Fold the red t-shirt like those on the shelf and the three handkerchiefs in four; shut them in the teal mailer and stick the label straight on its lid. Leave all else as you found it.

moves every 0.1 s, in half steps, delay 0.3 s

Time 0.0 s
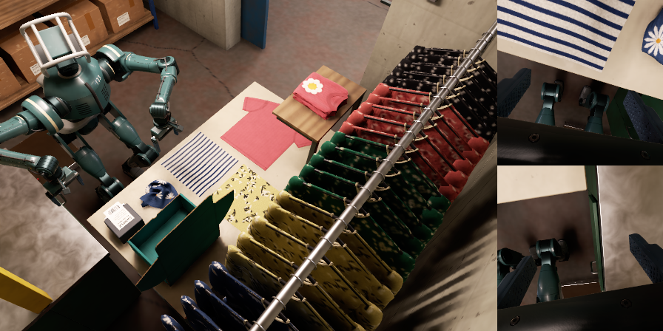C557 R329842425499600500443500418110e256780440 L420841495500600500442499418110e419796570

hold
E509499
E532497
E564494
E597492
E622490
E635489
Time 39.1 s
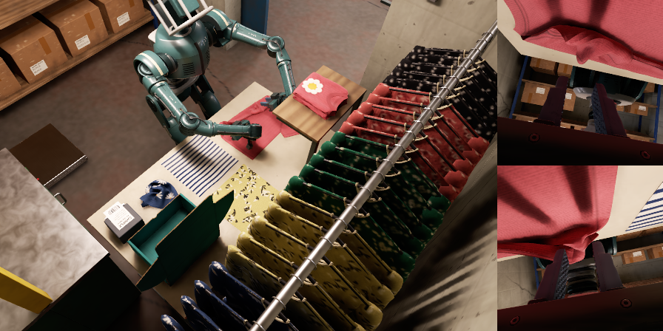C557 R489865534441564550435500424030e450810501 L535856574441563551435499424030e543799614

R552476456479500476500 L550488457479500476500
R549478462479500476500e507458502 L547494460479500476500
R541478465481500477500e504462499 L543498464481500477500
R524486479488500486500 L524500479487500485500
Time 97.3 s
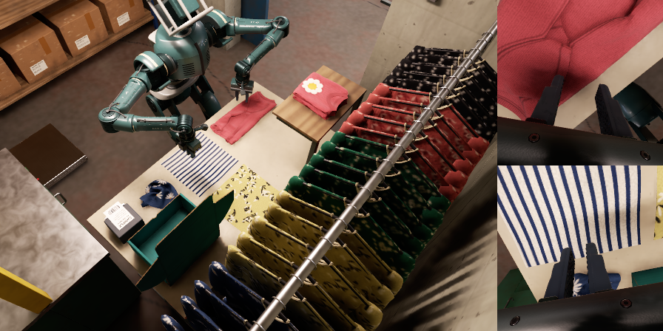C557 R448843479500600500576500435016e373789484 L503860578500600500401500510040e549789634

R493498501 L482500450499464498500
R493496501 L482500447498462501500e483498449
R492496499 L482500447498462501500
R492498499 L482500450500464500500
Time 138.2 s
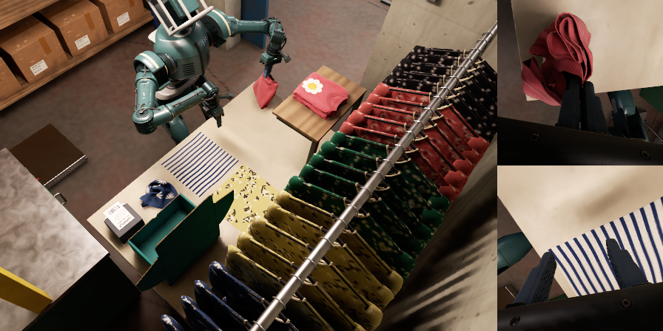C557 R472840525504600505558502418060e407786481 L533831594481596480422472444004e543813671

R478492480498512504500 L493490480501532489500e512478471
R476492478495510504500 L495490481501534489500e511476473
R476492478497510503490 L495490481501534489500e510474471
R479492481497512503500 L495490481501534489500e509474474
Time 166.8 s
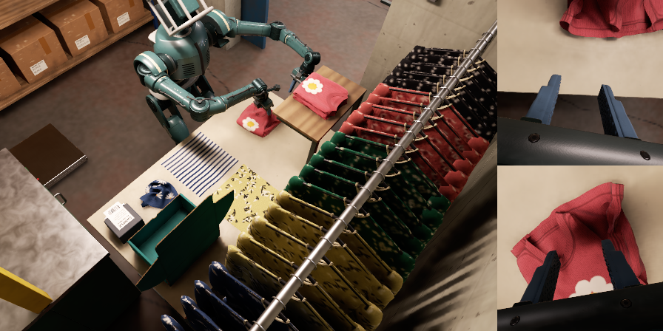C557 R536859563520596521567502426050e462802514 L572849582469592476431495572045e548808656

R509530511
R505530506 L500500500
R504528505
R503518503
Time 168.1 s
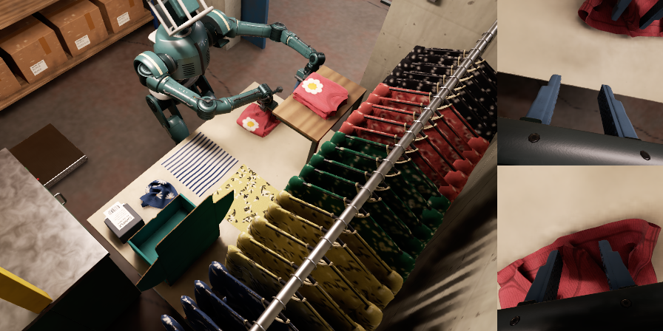C557 R541872570520595523576500435035e466809521 L576850582469592476424491564045e548808655

R500500500500500500490
hold
hold
hold
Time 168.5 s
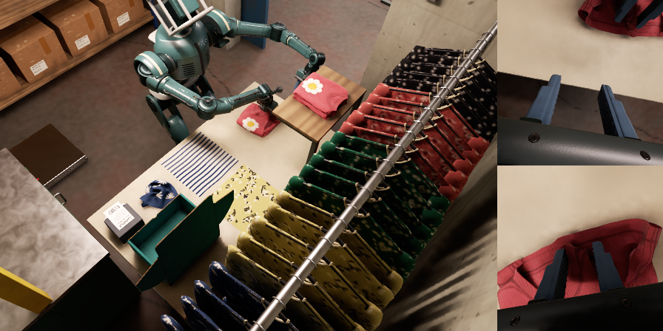C557 R541873570520595523576500435026e466809521 L576850582469592476424491564045e548808655

R500500500500500500490
R500498500500500500490
R500498500500500500494
R500500500500500500495
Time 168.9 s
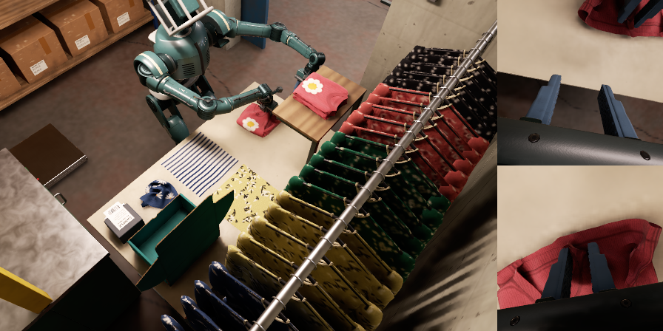C557 R541873570520595523576500435011e466809521 L577850582470592476424491564045e548808655

R500500500
hold
hold
hold
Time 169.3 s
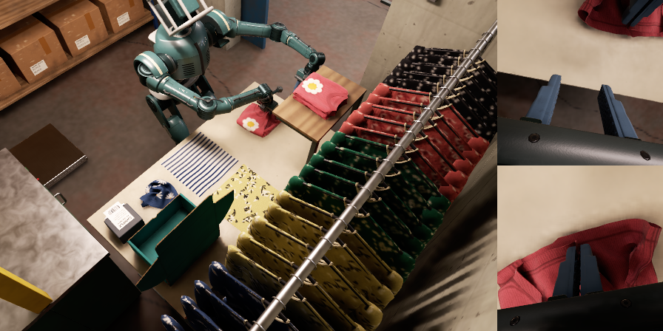C557 R541872570520595523576500435004e466809521 L576850582470592476424491564045e548808655

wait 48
R500498500
R494488500500500494500e496484485
R492476499499500490500e489480475
R489470499501500489500
R489472499502500490500
R487474498501500489500
R485478497500498487500
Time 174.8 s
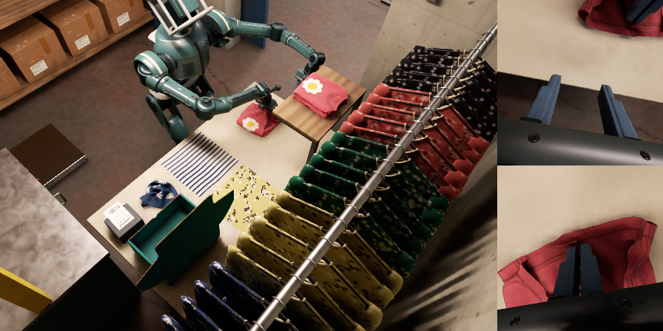C557 R540868570525594524576496436004e464806517 L576850582469592476424491564045e548808655

R481480496500498487500
R478482495501500489500
R478482495498500488500
R479482494498498488500
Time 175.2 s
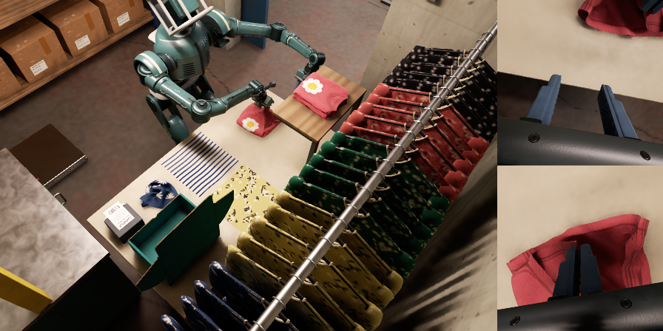C557 R536863569534591524576489436004e459804510 L576850582469592476424491564045e548808655

R478482495500498487500
R481482496501500489500
R489488499499500493500
R497496500
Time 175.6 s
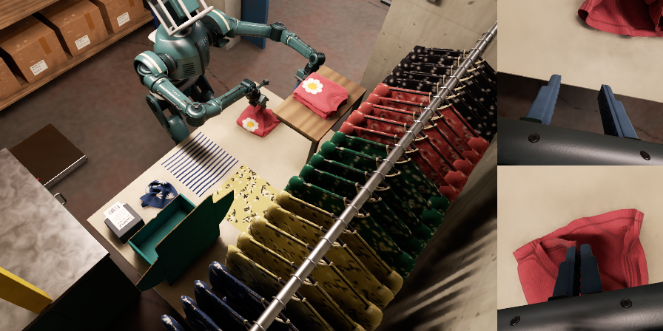C557 R531859568542588524575481437004e454802504 L577850582469592476424491564045e548808655

hold
hold
L482514476499500498500
L464530454495500497500
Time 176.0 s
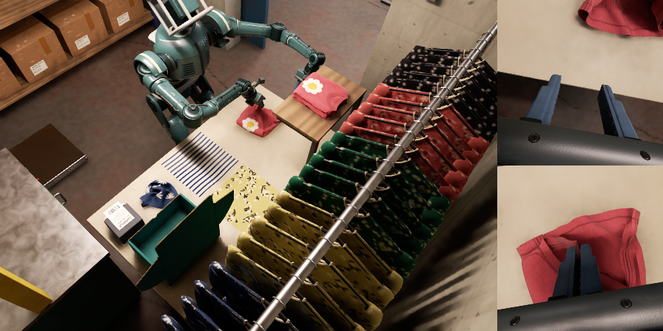C557 R530857568545586524575479437004e453802502 L577850582469592476424491564045e548808655

L456536445492502496500
L456534448492502496500
L455532447493500495500
L460532450495500497500
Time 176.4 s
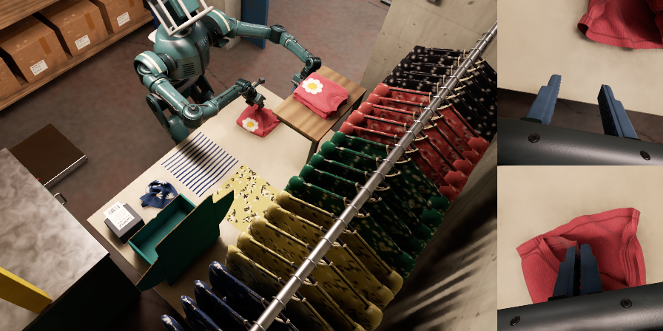C557 R530858568545586524575479437004e453802502 L570855574471592473424495565045e548811653

L472530464496500498500
L485528479
L488526486e499504493
L488524486
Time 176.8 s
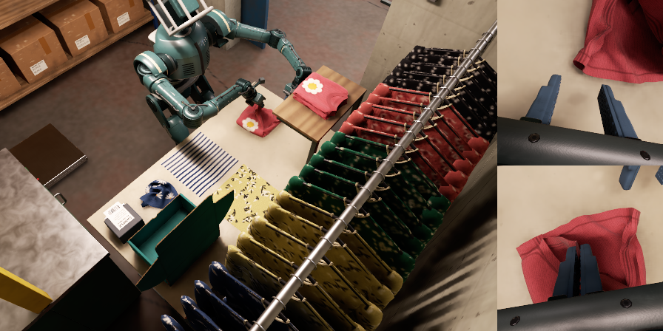C557 R530858568545586524575479437004e453802503 L562862564473592470424499565045e547816650

L490522488
L488526489
L490526488
L490522488
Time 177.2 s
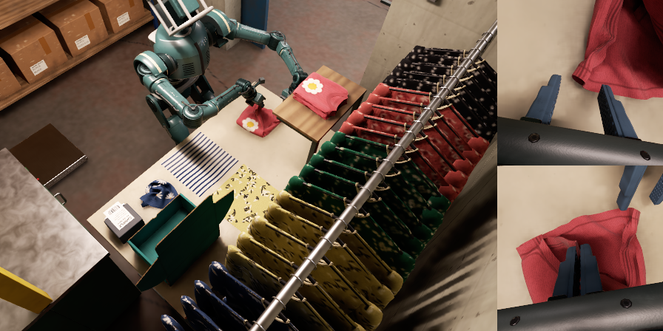C557 R530857568545586524575479437004e453802503 L559868561473591470424500565045e547818648

L494514492
hold
hold
hold
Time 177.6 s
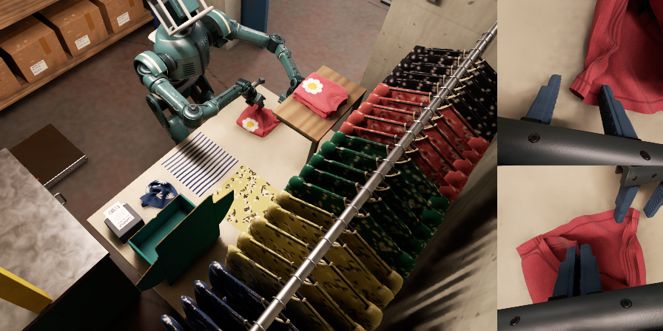C557 R530858568544586524575479437004e453802503 L557872559473591470424500565045e546820646

hold
hold
hold
L501498502
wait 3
L497500500500500500491
L494500502498500501482
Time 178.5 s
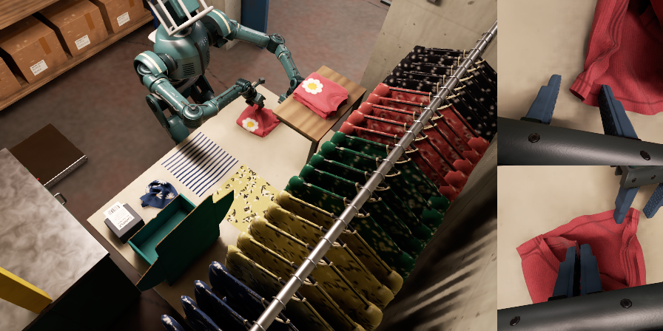C557 R530858568545586524575479437004e453802503 L558872559473591469424500565045e546820646

L494502505
L494500505500500500485
L494498502
L495498504500500500491
L494500505500500500491
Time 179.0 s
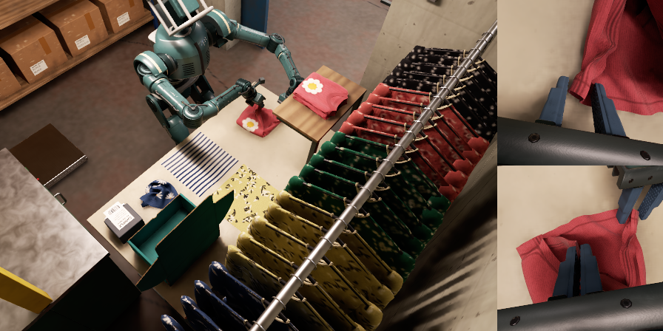C557 R530858568545586524575479437004e453802503 L557872559473591469424500565023e546820648

L494500505500500500495
hold
L498500501
hold
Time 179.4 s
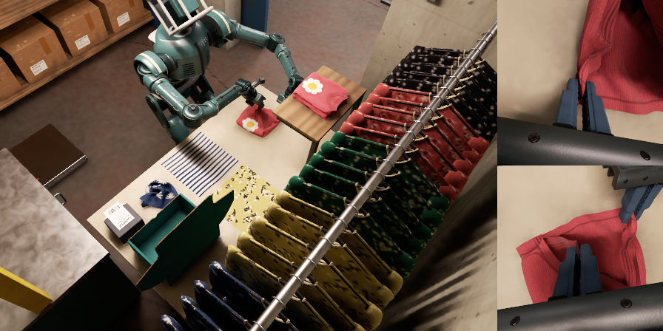C557 R530858568545586524575479437004e453802503 L555872560473591469424500565004e546820649

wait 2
L500498503
L498486504
L495474507
L491470511503500503500
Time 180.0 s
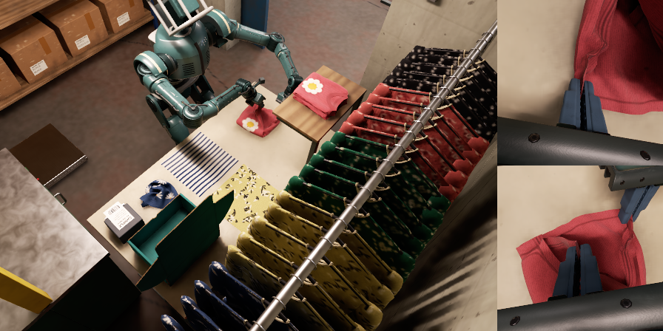C557 R530858568545586524575479437004e453802503 L555872561473591469424500565003e546820649

L488470513508500509500
L483474517513500515500
L478480521518500521500
L474490522521500524500
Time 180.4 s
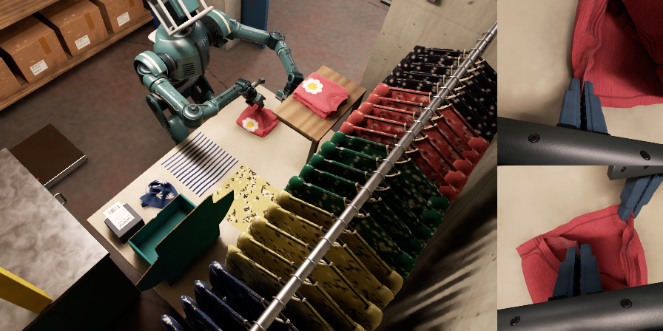C557 R530857568545586524575479437004e453802503 L553866563471591471424496565003e546818651

L474500522522500526500
L474508522522500526500
L476510521522500526500
L479516518522502523500
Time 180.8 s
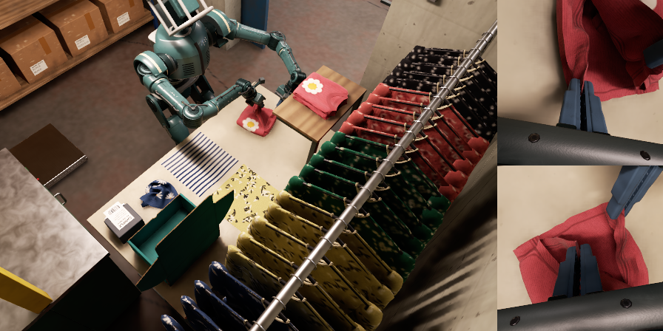C557 R530858568545586524575479437004e453802503 L548863568455588484427473563003e547817647

L480522517524502522500
L482526515525502521500
L485524513522502520500e495508463
L490514506513502512500
